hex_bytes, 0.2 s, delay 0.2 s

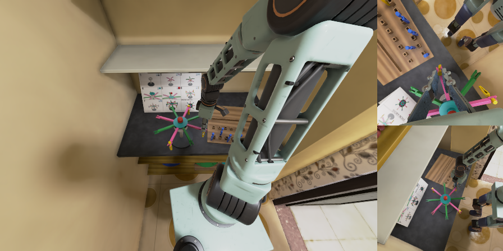R 85 558 413, 0 100 0, -35 0 -94, 13. Camera 752, 0 80 60, 100 0 0

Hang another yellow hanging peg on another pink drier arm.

7FD7FD7FE800800800D21
